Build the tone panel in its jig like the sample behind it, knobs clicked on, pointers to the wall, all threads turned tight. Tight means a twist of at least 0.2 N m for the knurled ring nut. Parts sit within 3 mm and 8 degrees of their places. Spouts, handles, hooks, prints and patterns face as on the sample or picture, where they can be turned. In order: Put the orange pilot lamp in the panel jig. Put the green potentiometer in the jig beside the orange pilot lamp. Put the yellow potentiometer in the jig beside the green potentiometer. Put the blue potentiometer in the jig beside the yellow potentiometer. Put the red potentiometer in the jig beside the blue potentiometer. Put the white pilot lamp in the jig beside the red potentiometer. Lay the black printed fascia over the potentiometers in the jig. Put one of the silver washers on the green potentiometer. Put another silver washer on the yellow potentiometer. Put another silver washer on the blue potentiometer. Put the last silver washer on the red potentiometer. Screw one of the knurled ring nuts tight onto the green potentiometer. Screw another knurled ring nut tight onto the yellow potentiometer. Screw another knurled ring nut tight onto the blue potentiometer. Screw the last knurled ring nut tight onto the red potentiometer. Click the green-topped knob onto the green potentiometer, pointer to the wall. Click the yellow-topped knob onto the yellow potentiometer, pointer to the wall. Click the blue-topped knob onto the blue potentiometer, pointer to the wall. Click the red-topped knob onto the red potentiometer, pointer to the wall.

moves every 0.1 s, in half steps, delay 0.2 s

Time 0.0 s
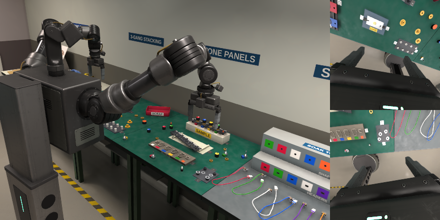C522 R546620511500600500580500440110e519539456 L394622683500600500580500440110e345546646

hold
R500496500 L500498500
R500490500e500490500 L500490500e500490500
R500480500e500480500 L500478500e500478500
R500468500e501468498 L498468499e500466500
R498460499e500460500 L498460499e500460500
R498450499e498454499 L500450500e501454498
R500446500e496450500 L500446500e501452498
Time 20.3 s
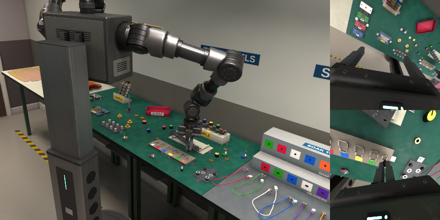C522 R538676555500600500597500477006e571560526 L393565723500600500589500454110e350489679

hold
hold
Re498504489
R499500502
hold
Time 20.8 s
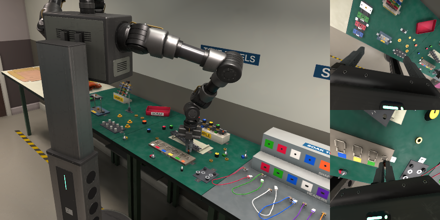C522 R538678555500600500597500477006e570561526 L393565723500600500589500454110e350489679

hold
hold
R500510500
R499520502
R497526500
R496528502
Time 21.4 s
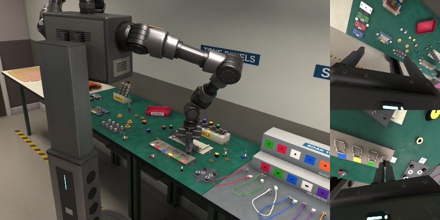C522 R538679555500600500597500477006e570562525 L393565724500600500589500454110e350489679

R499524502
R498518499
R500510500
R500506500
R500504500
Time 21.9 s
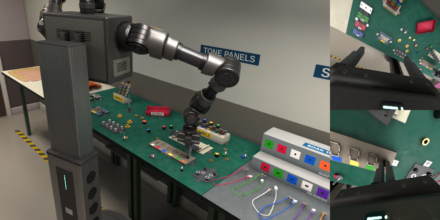C522 R537685556500600500597500477006e569567528 L394565724500600500589500454110e350489679

hold
hold
R500500500500498500517
hold
hold
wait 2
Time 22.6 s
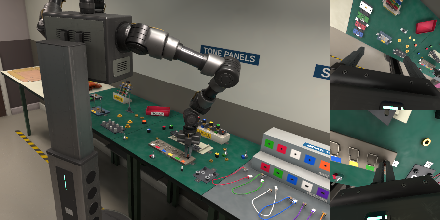C522 R537685556500600500597500478015e569567528 L393565724500600500589500454110e350489679

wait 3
R500488500
R503474500
R514462505
R530456510
R557462517
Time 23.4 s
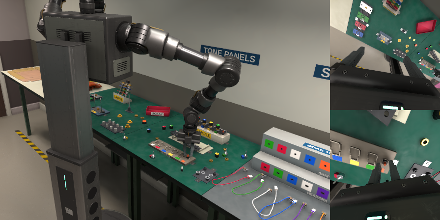C522 R538683556500600500597500478023e569566527 L394565724500600500589500454110e350489679

R583472526
R599486530
R607494534e506482512
R608498535e506488522
R608498535e506492529
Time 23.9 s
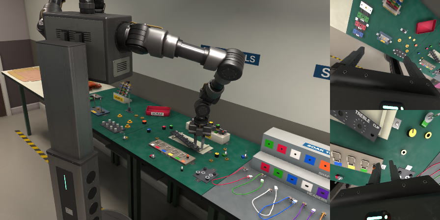C522 R554675561500600500597500478023e571558523 L393565724500600500589500454110e350489679

R605502532
R598506532
R581512525
R562516521
R536518512
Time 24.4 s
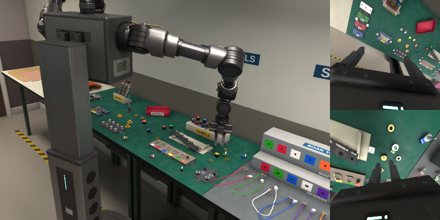C522 R581675569500600500597500478023e572557531 L393565724500600500589500454110e350489679

R516516505
R506510499501502498500
hold
R500502500
R500502500
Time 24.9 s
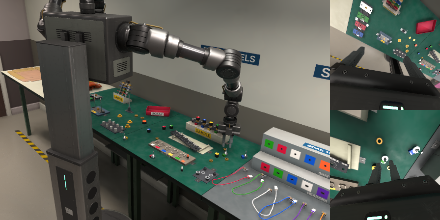C522 R590679572500600500597500477023e571561537 L394565724500600500589500454110e350489679

hold
hold
hold
hold
R498510499
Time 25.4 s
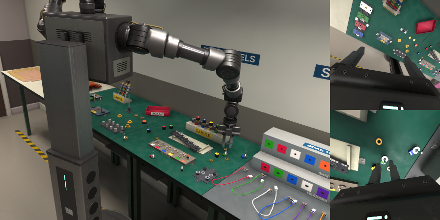C522 R590679572500600500597500477023e571561537 L394565724500600500589500454110e350489679

R498522499
R500534500
R500538503
R500532500
R500518500
R500508500
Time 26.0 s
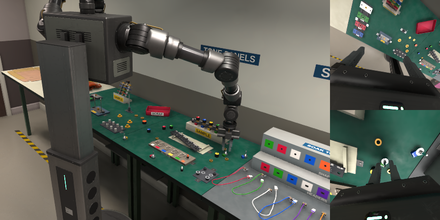C522 R590686572500600500597500477023e570566540 L394565724500600500589500454110e350489679

hold
hold
R500500500500500500477
hold
hold
hold
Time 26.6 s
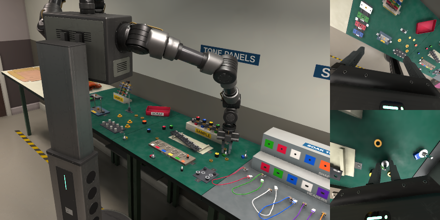C522 R590688572500600500597500477023e570568541 L393565724500600500589500454110e350489679

hold
hold
hold
hold
R498486499
R494472498
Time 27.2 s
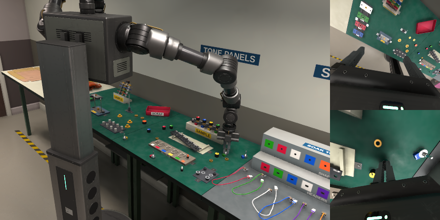C522 R590688572500600500597500477007e570568541 L394565724500600500589500454110e350489679

R478456496500498500500
R456448492e512456467
R425452487499496502500
R400464484499496502500
R385476480500494500500
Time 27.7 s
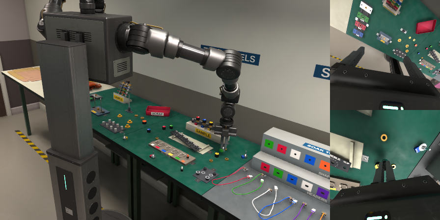C522 R584679571501600500598499478007e571561536 L394565724500600500589500454110e350489679

R380484481502494501500
R380488481500494503500
R383490481499494502500
R385492480500494500500
R390496481500494500500e497520520
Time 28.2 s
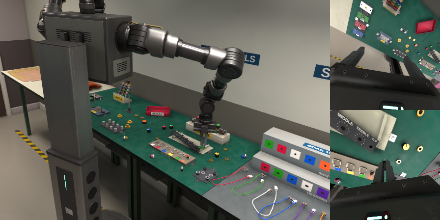C522 R554674566500600500598500483007e571558528 L393565723500600500589500454110e350489679

R409506485
R433514490499494502500
R462516494
R484514498500496500500
R497508498
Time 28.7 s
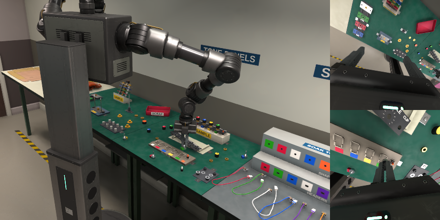C522 R532675563500600500599500488007e571564532 L393565724500600500589500454110e350489679

R498504499500498500500
R500502500
hold
hold
hold
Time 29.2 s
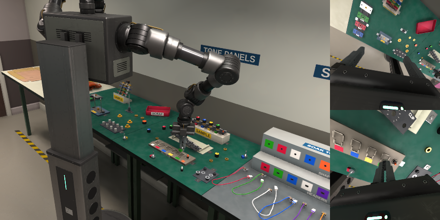C522 R530677562500600500599500489007e570566533 L393565724500600500589500454110e350489679

R500510500
R500520500
R500528500
R502530501
R502526501
R500520500
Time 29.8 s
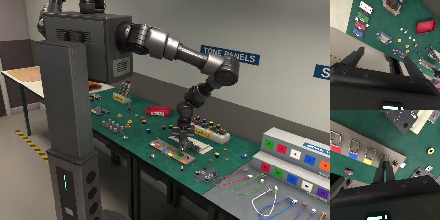C522 R531680562500600500599500489007e569568534 L393565724500600500589500454110e350489679

R499512502
R500508500
hold
hold
hold
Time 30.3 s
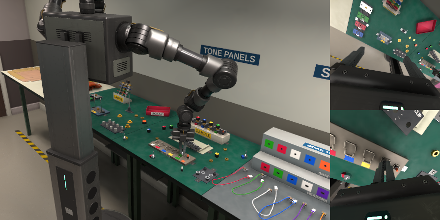C522 R531685563500600500599500489007e568571536 L393565724500600500589500454110e350489679

R500500500500502500517
hold
hold
hold
hold
hold
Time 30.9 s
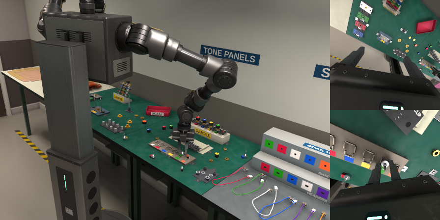C522 R531685563500600500599500488024e568571535 L393565724500600500589500454110e350489679

R498486499500498500500
R498470499500496500500
R496452502500494500500
R487442508500490500500e512468501
R465448521500488500500e508484530
R438464534500486500500e499510566
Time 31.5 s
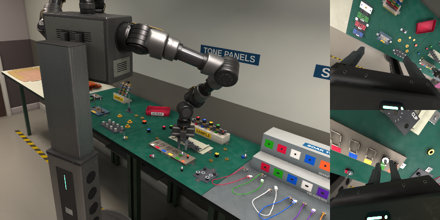C522 R530678563500600500600500491024e569568534 L394565724500600500589500454110e350489679

R414482546500486500500e485536605
R403492555500486500500
R395500559500486500500
R393504558500486500500
R391504557500484500500
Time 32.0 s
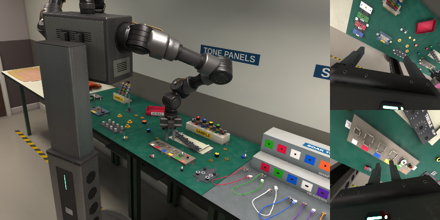C522 R511671573500600501600500504024e567571553 L394565724500600500589500454110e350489679

R391504557498484499500e401538656
R394504556498486499500e393528640
R396506558500486500500e389522617
R394506556500486500500
R394504556500486500500
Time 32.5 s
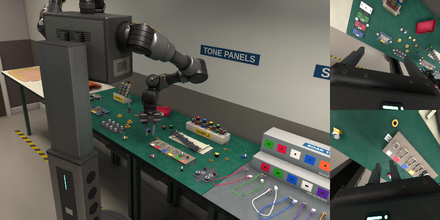C522 R484673588500600500599500517024e545583591 L393565724500600500589500454110e350489679

R393504555500486500500e385500582
R398508554500486500500e388488574
R413514548500486500500e406494550
R428520537500486500500e428506527
R455522521499488502500e456510510
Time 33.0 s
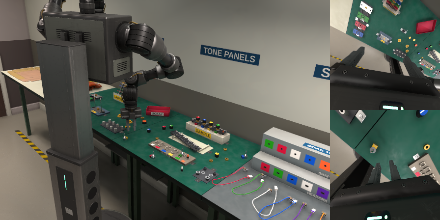C522 R457675602500600500596500529024e516585614 L393565724500600500589500454110e350489679

R479518512502492501500
R494512505502496501500
R497508500
hold
hold
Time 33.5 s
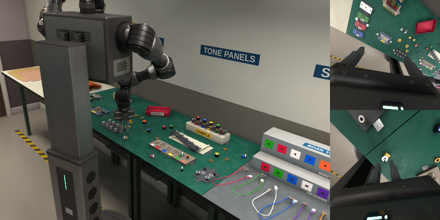C522 R449679607500600500593500536024e505587617 L394565724500600500589500454110e350489679

hold
hold
hold
R501510498
R501524498
R501536498
